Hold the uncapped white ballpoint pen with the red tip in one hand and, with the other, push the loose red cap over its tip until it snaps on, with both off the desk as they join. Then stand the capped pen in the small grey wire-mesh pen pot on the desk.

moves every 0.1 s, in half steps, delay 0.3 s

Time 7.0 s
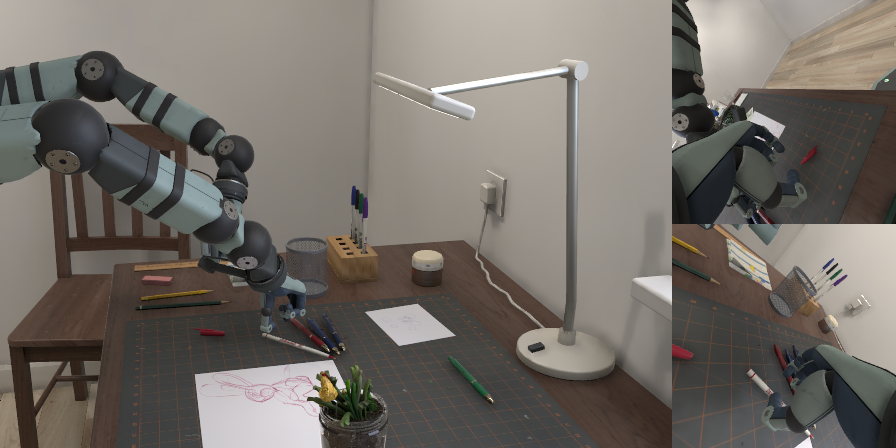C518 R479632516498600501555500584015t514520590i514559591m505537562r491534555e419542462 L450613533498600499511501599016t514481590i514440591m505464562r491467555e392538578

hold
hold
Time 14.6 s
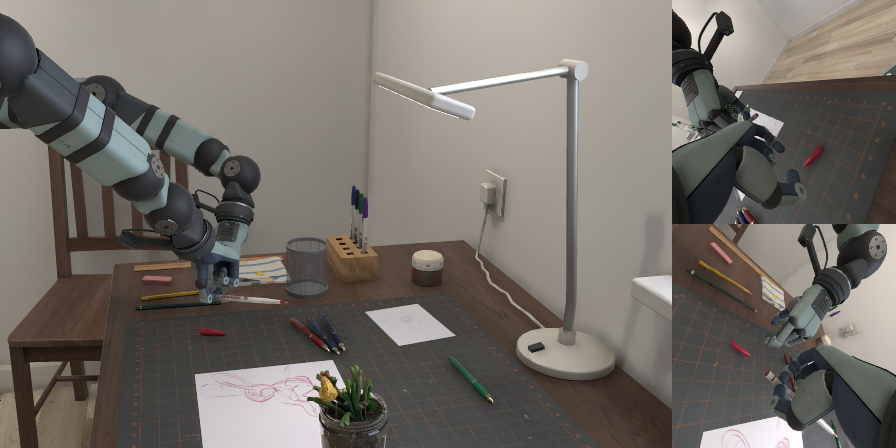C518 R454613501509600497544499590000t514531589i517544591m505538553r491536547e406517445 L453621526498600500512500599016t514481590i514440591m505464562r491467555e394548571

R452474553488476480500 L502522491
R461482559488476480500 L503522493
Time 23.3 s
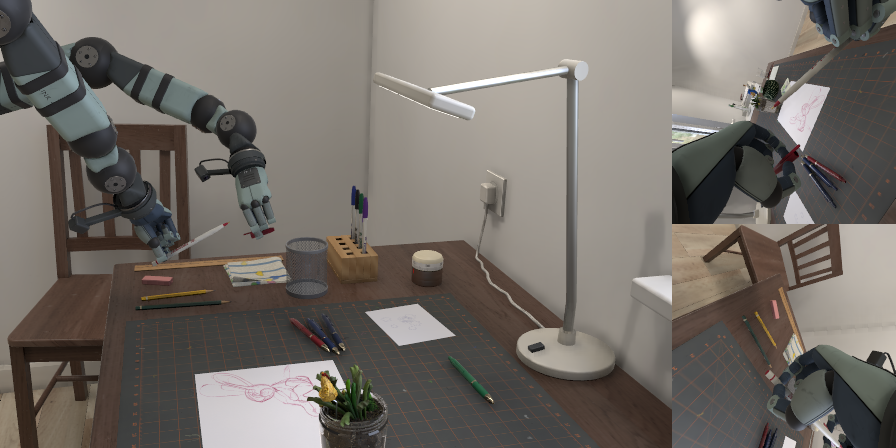C518 R434606526542590495491510599000t515530590i516544591m505538553r491536547e400504462 L472597536534594495489509599000t514471589i516454591m505462553r491464548e390532579

R512502520500496498500 L500476510497490486500
R507500513 L486496503498494492500
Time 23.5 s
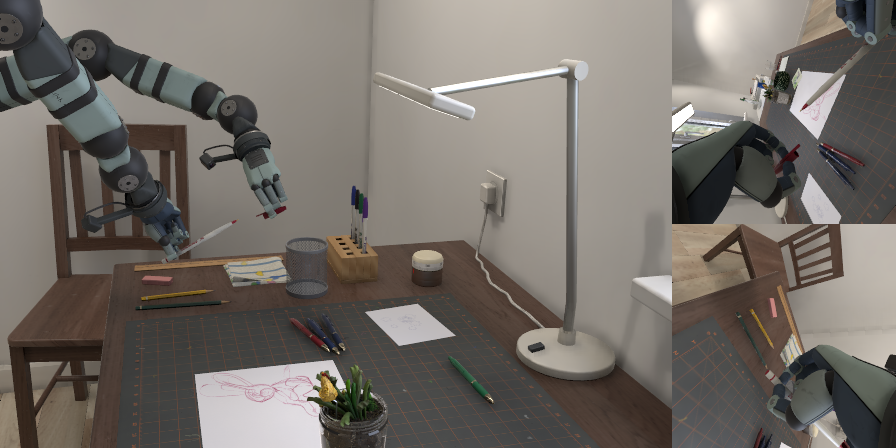C518 R437607530543590496489510599000t515531590i516544591m505538553r491536547e401506465 L477590539542591496484512598000t515471590i516454591m505462553r491464547e389529580

R504500507 L484502499499498496500
L489502498
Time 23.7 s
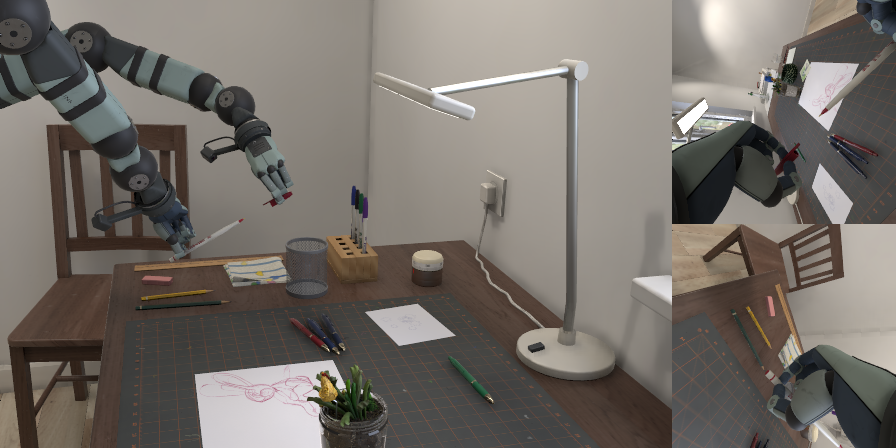C518 R439607533543590496488510599000t515530590i516544591m505538553r491536547e402507467 L479585541548588496480515597000t515471590i516454591m505462553r491463547e387526581

R500498500
R500498500
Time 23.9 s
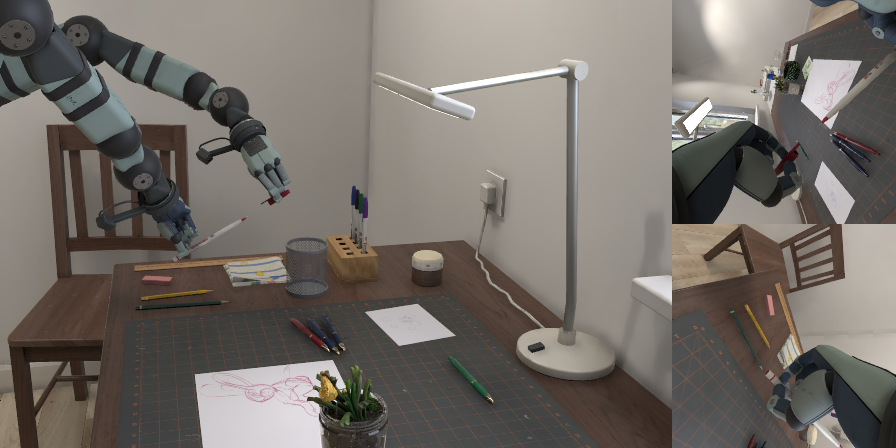C518 R440608534543590496487510599000t515530590i516544591m505538553r491536547e403508469 L477585541550587497479516597000t515471590i516454591m505462553r491463547e386523582

hold
hold
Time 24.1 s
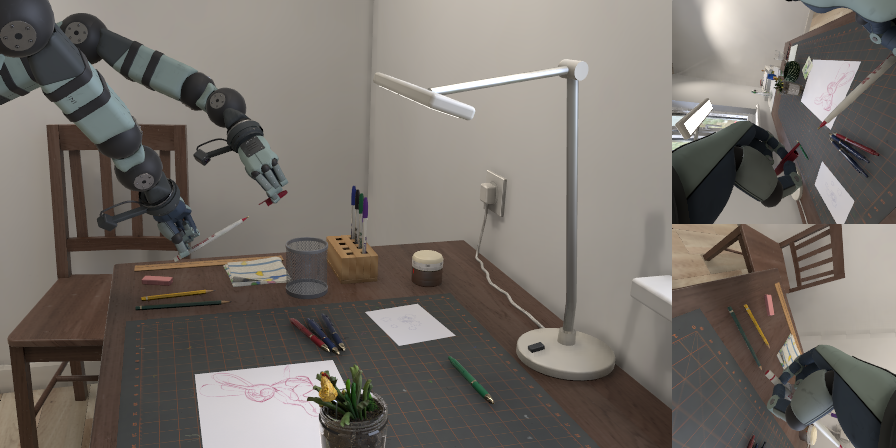C518 R440608534543590496487510599000t515530590i516544591m505538553r491536547e403508469 L477586541550587497479516597000t515471590i516454591m505462553r491463547e385522582

hold
hold
hold
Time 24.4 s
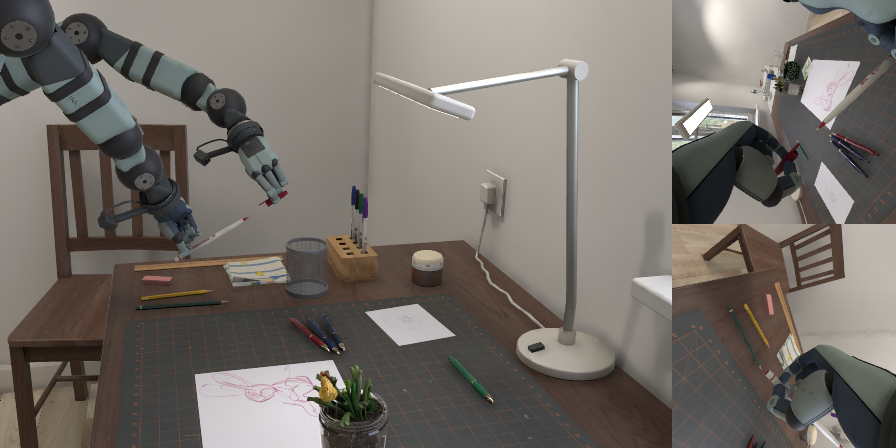C518 R440608534543590496487510599000t515530590i516544591m505538553r491536547e403508469 L477586541550587497479516597000t515471590i516454591m505462553r491463547e385522582

L498500498
Rt501511495i503487490
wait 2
L489504496502502500500t502484491i504516489
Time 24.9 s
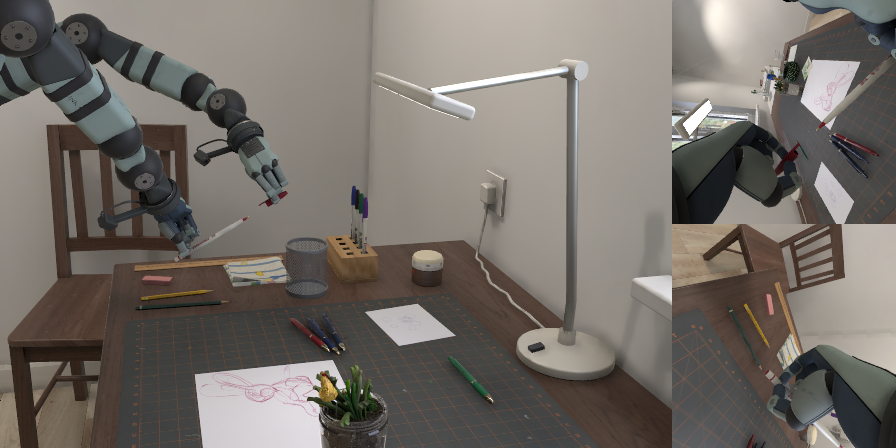C518 R440608534543590496487510599000t515531590i516544591m505538553r491536547e403508469 L477586540550587497479516597000t515471590i516454591m505462553r491463547e386522582

L480510492504506499500t502483490i504517488
L475512489504508499500t502481489i504518487
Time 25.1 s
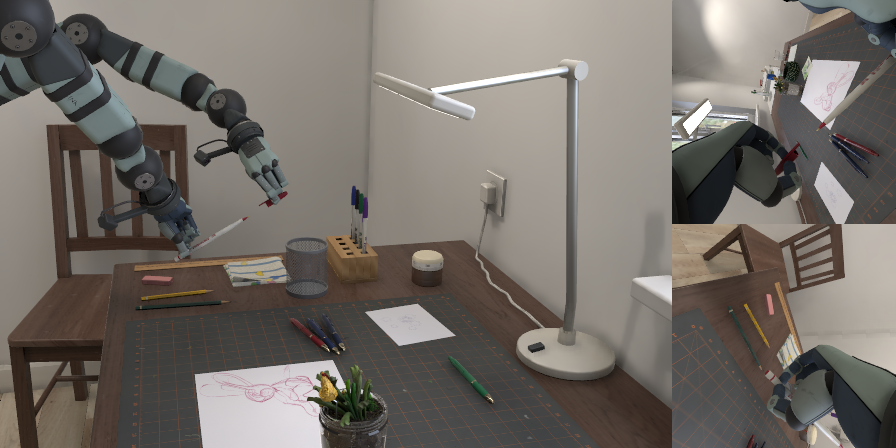C518 R440608534543590496487510599000t515530590i516544591m505538553r491536547e403508469 L477586540550587497479516597000t515471590i516454591m505462553r491463547e386522582

L475512489504508501500
L480508492
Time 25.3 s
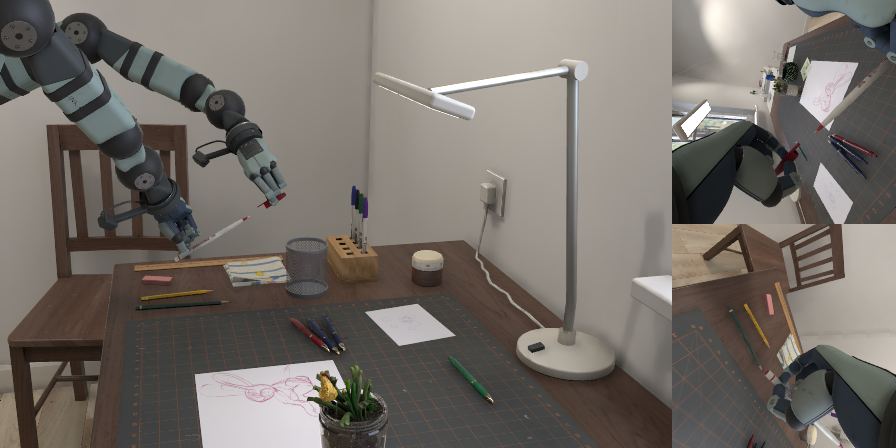C518 R440608534543590496487510599000t515530590i516544591m505538553r491536547e403508469 L475587540550587497480515597000t515471590i516454591m505462553r491463547e385522582

L485504497
L489502498
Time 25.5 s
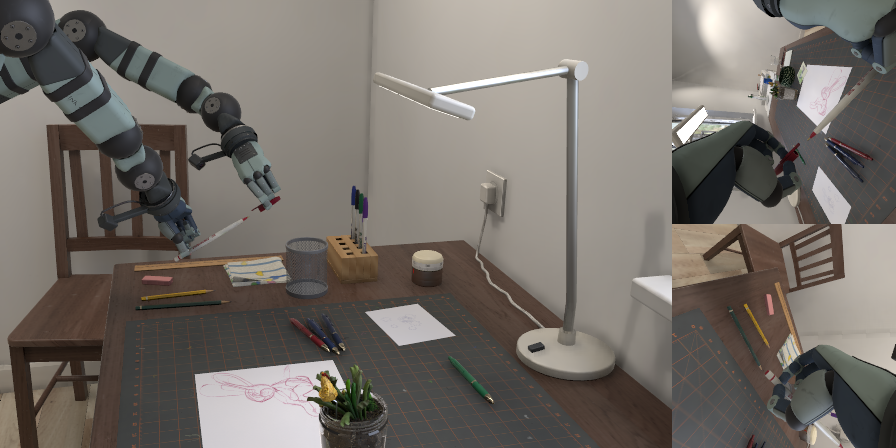C518 R440608534543590496487510599000t515530590i516544591m505538553r491536547e403508469 L473588539550587497483513598000t515471590i516454591m505462553r491463547e385521581

hold
hold
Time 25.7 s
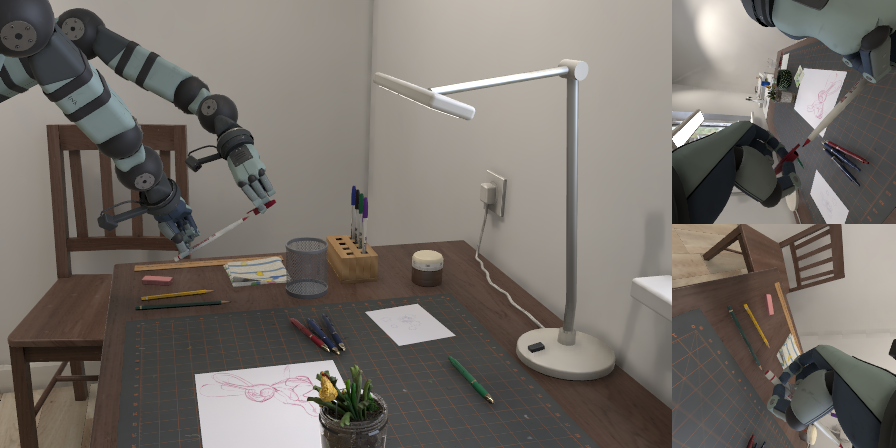C518 R440608534543590496487510599000t515530590i516544591m505538553r491536547e403508469 L471589538549587497485512598000t514470590i516454591m505462553r491463547e385520581

L498500500
hold
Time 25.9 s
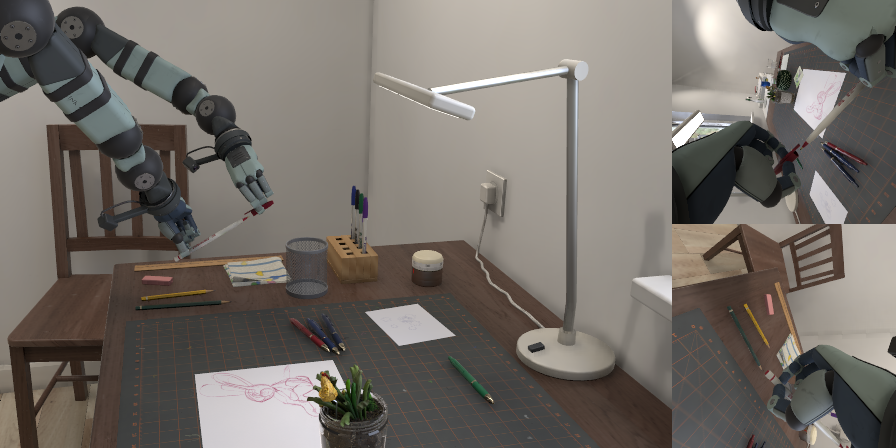C518 R440608534543590496487510599000t515530590i516544591m505538553r491536547e403508469 L471590538550587497485512598000t514470590i516454591m505462553r491463547e384519581

hold
hold
L494502501496494499500
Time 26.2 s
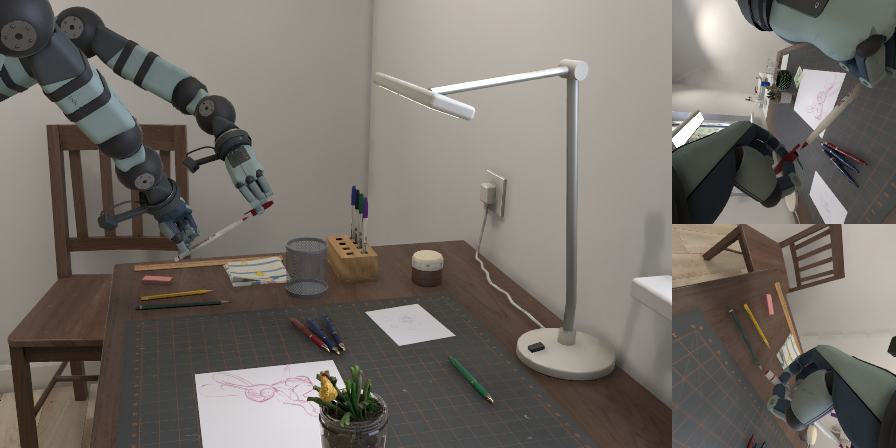C518 R440608534543590496487510599000t515530590i516544591m505538553r491536547e403508469 L471590538549587497485512598000t514470590i516454591m505462553r491463547e384519581

L490504502493486497500
L488504500494490499500
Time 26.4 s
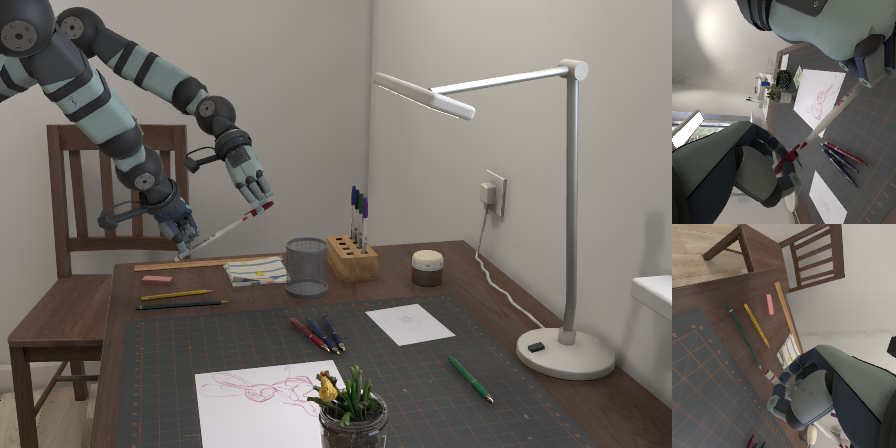C518 R440608534543590496487510599000t515530590i516544591m505538553r491536547e403508469 L471590538549587497485512598000t514470590i516454591m505462553r491463547e384519581

L487504499
L489504498
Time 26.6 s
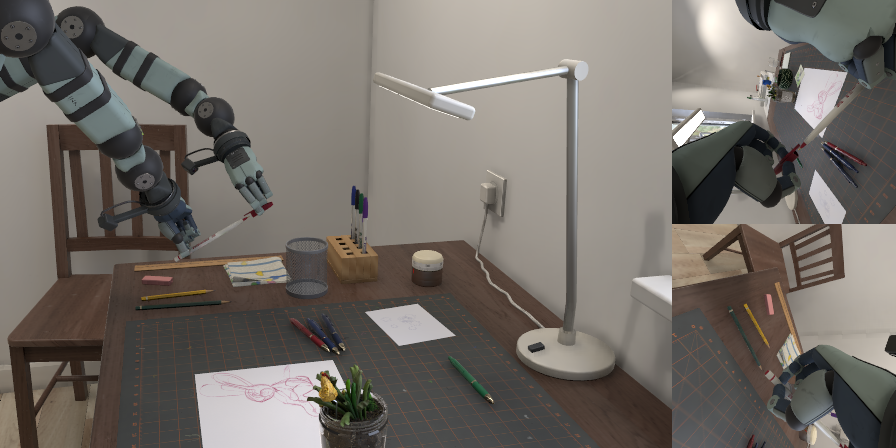C518 R440608534543590496487510599000t515530590i516544591m505538553r491536547e403508469 L470590538550587497482514597000t514470590i516454591m505462553r491463547e384519581

L489504498
L489504498e499502506
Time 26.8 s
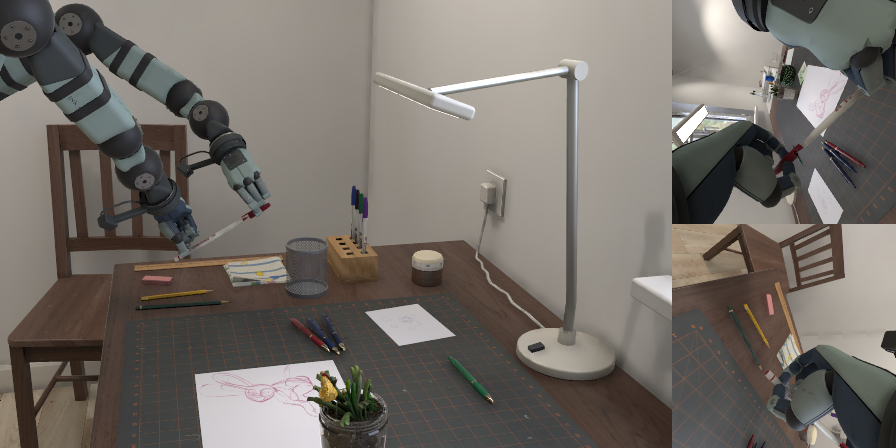C518 R440608534543590496487510599000t515530590i516544591m505538553r491536547e403508469 L469591538550587496479516596000t514470590i516454591m505462553r491463547e383518582

L489502498t504482490i504518486e500502508
L487504499
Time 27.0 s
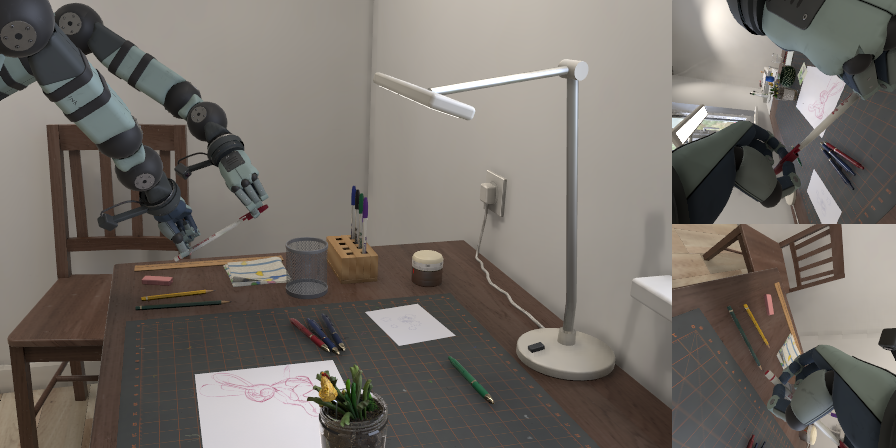C518 R440608534543590496487510599000t515530590i516544591m505538553r491536547e403508469 L468592538550587496479516596000t514470590i516454591m505462553r491463547e383518582

L487504499
L489504498
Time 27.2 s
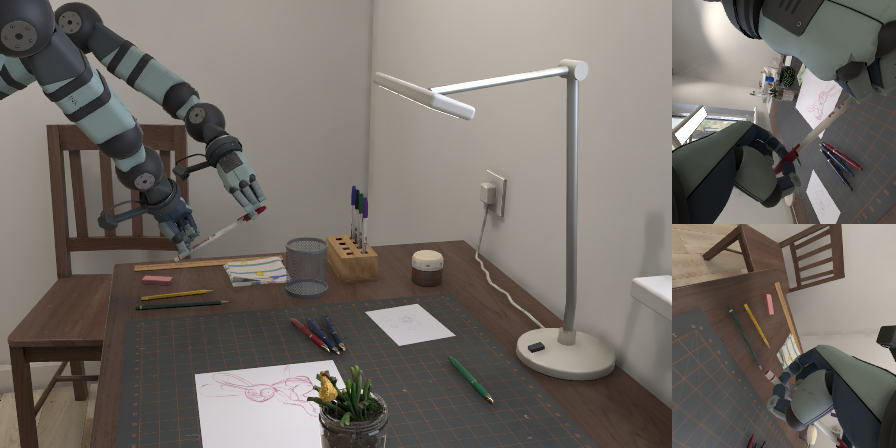C518 R440608534543590496487510599000t515530590i516544591m505538553r491536547e403508469 L467592538550587496479516596000t514470590i516454591m505462553r491463547e383517582

L489504498
L489504498500498500500
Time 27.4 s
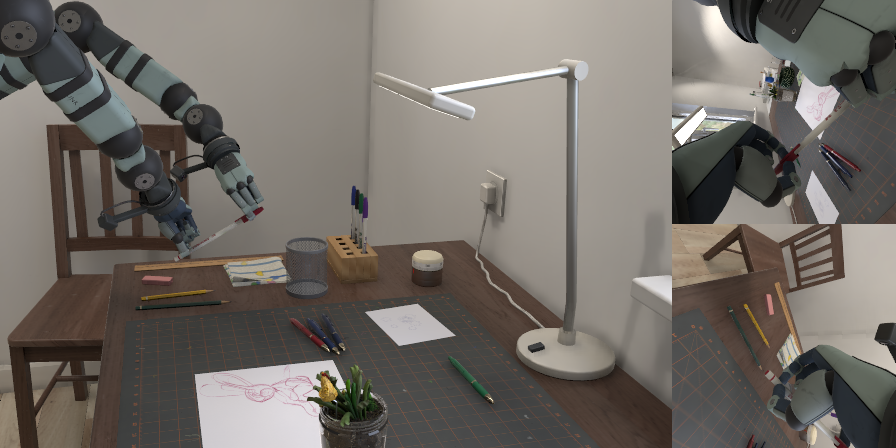C518 R440608534543590496487510599000t515530590i516544591m505538553r491536547e403508469 L466593538550587496479516596000t515471590i516454591m505462553r491463547e383517583

L489504498498496500500
L487504499496496501500
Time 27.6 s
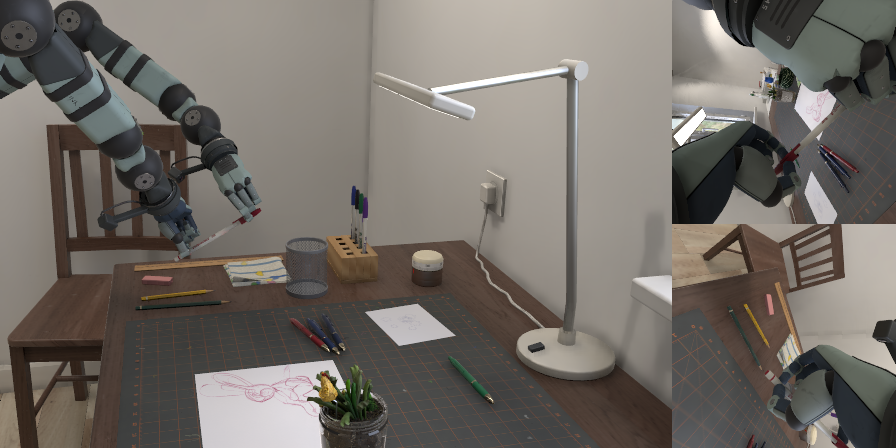C518 R440608534543590496487510599000t515530590i516544591m505538553r491536547e403508469 L466593538550587496479516596000t515471590i516454591m505462553r491463547e382517583

R498498500500500500500 L487504499496494503500
hold
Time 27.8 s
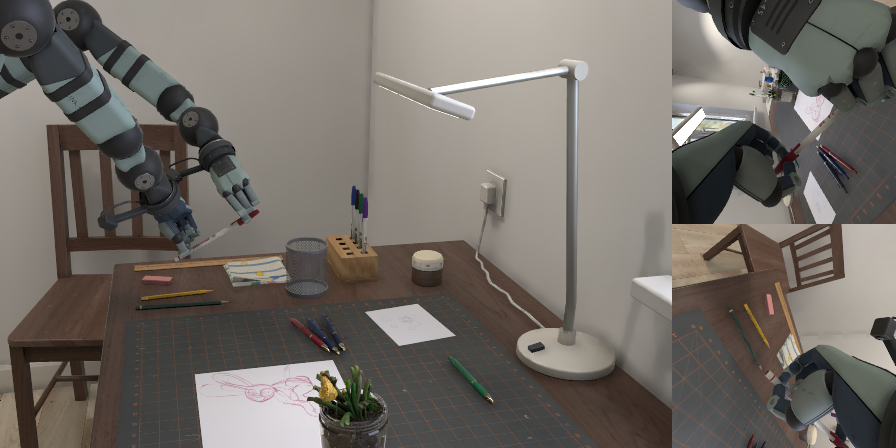C518 R440608534543590496487510599000t515530590i516544591m505538553r491536547e403508469 L465594537550587497478517596000t515471590i516454591m505462553r491463547e382516583

L493502497
hold
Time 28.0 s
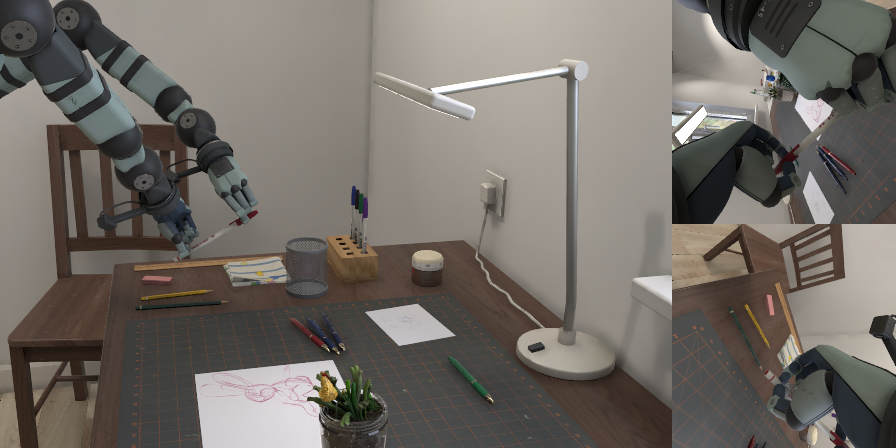C518 R440608534543590496487510599000t515530590i516544591m505538553r491536547e403508469 L464594538550587496476518595000t514470590i516454591m505462553r491463547e382516583

hold
Rt501515492i504484486 L491504498
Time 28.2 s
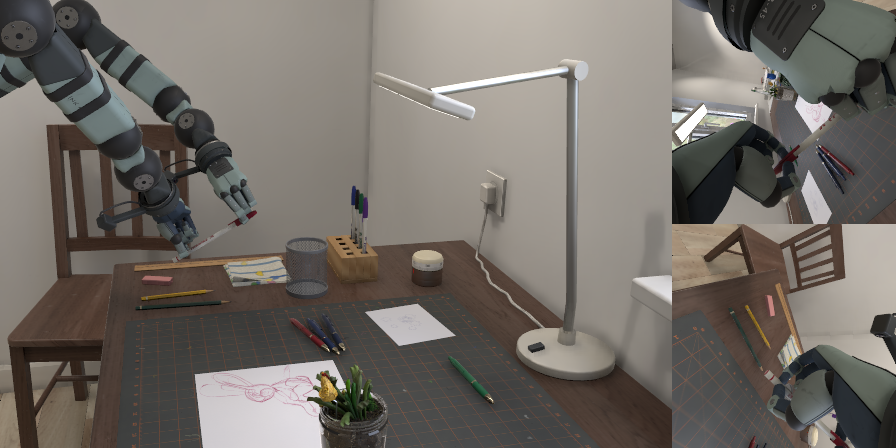C518 R439608534543590496486510599000t515530590i516544591m505538553r491536547e403508469 L464594537549587496475518595000t514470590i516454591m505462553r491463547e382516583

Rt501516491i504483485 L487506499
Rt501517491i504482485 L487506497498500502500
L487508497498498502500
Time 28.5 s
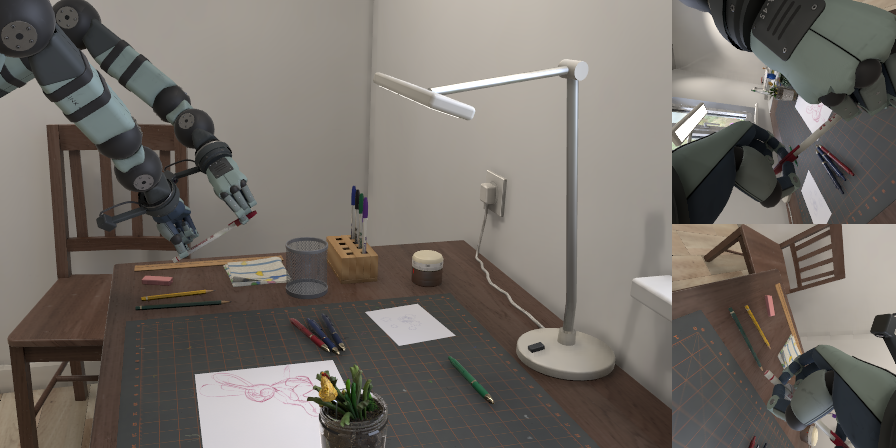C518 R439608534543590496486510599000t515530590i516544591m505538553r491536547e403508469 L464594537549587496474518595000t514470590i516454591m505462553r491463547e382516583

L487508497
hold
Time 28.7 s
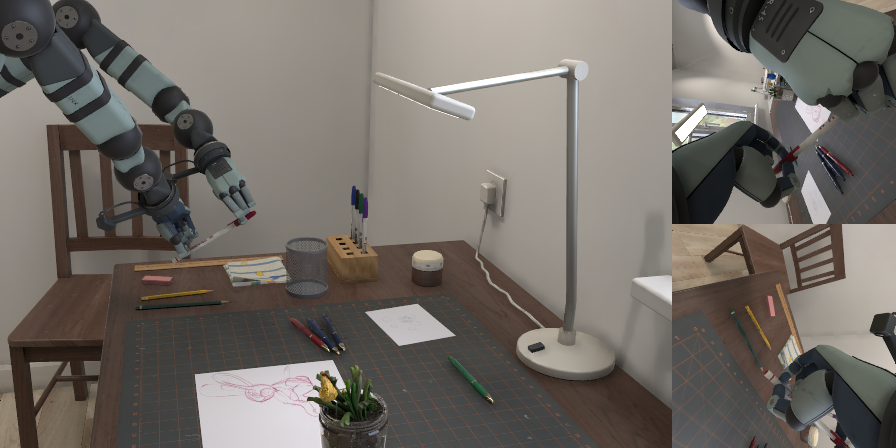C518 R439608534543590496486511598000t515530590i516544591m505538553r491536547e403508469 L463594537549587496474518595000t513470590i516454591m505462553r491463547e381515583

hold
Lt507482490
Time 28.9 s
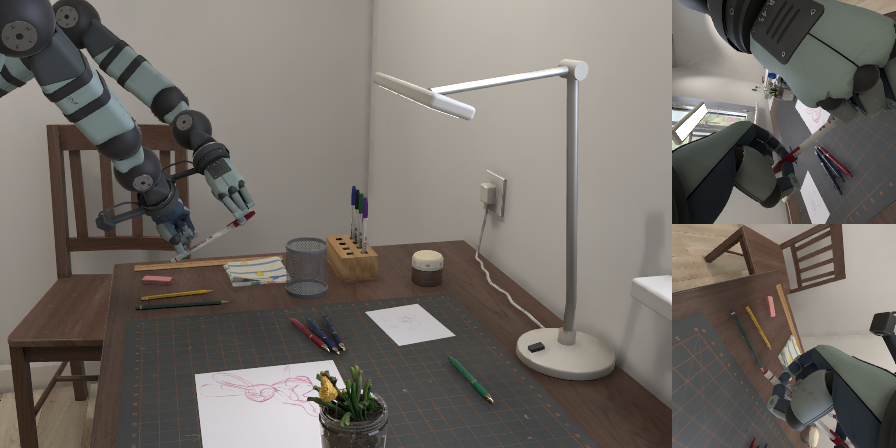C518 R439608534543590496486511598000t515530590i516544591m505538553r491536547e403508469 L463595537549587496473519594000t513470590i516454591m505462553r491463547e381515583

hold
L489508498498498502500
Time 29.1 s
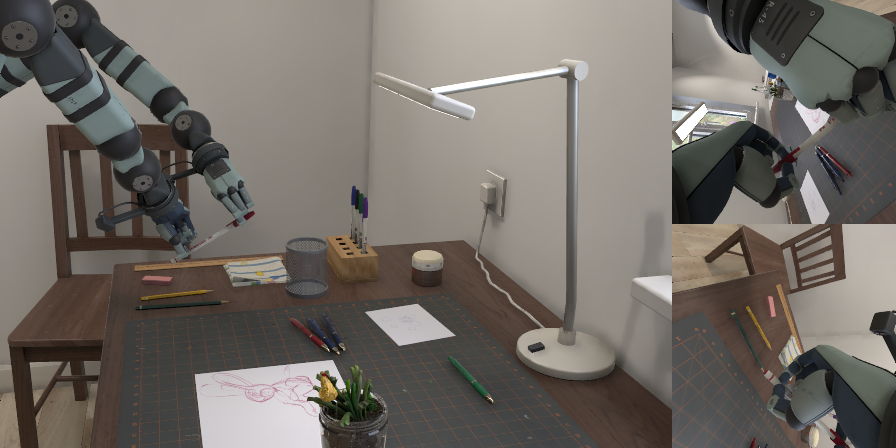C518 R439608534543590496486511598000t515530590i516543591m505538553r491536547e403508470 L462595537549587496473519594000t512470590i516454591m505462553r491463547e381515583

L485510497496496503500
L483510497495494503500
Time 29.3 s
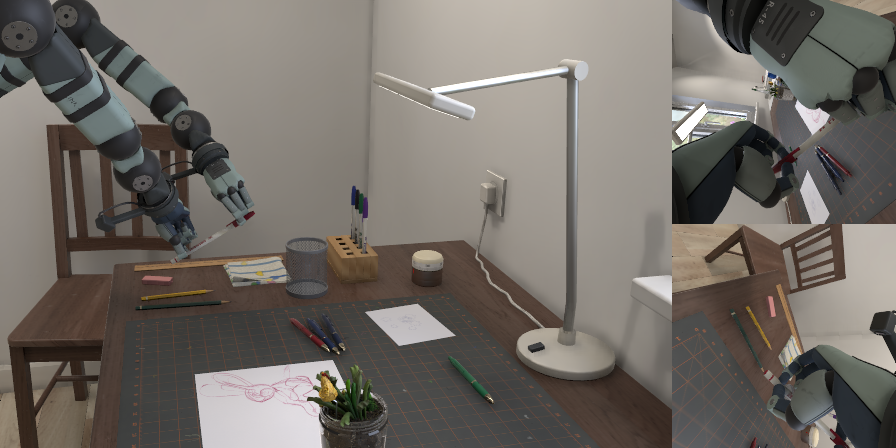C518 R439608534543590496486511598000t515530590i516543591m505538553r491536547e403508470 L462595537549587496473519594000t513470590i516454591m505462553r491463547e381515583

L483510497495494505500
L485510497
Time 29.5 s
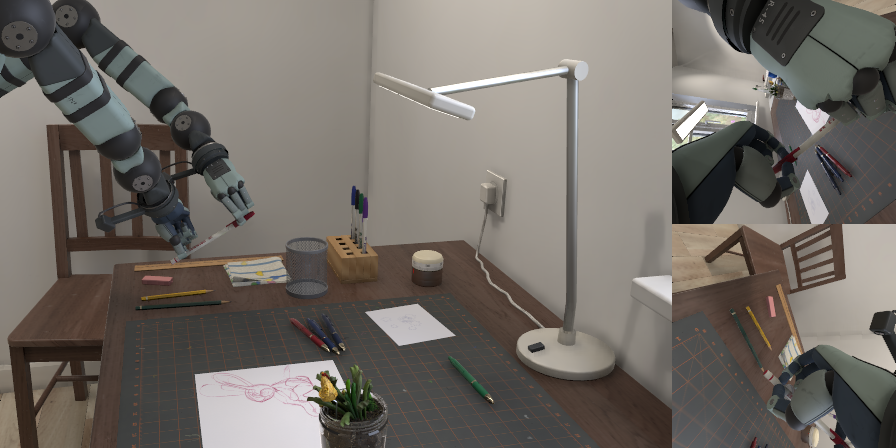C518 R439608534543590496486511598000t515530590i516543591m505538553r491536547e403508470 L462595537549587496472520594000t513470590i516454591m505462553r491463547e381515584

hold
R511490502
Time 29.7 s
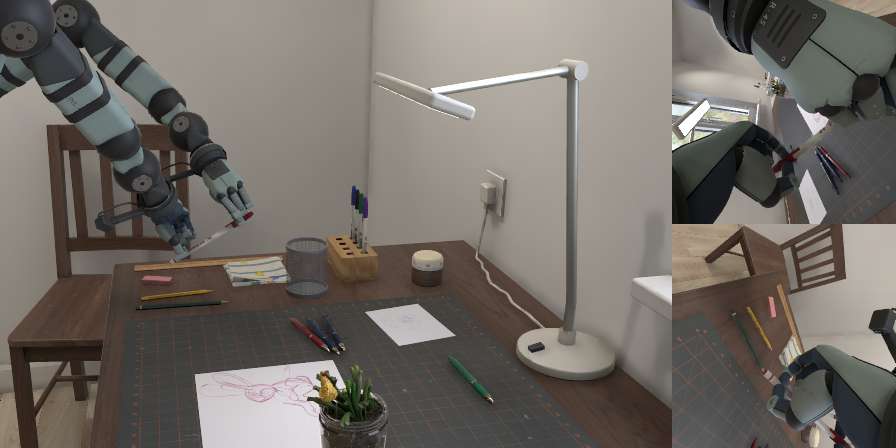C518 R439609534542590496486511598000t515530590i516543591m505538553r491536547e403508470 L462595537548588496469521593000t513470590i516454591m505462553r491463547e381515584

hold
Rt501514493i503486489 L489508494
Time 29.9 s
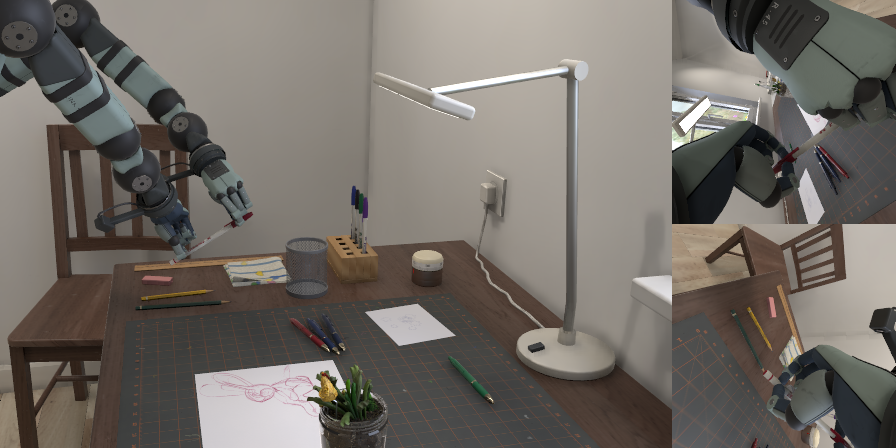C518 R438609534542590496486511598000t515530590i516543591m505538553r491536547e403508470 L461595538547588496468522592000t513470590i516454591m505462553r491463547e381515584

Rt500505498i501495497 L493506495t507483491i504517487
Rt500499500i500501500 L497502496
L502500498500500500500t507484492i504516488
Rt499499499 L502498500
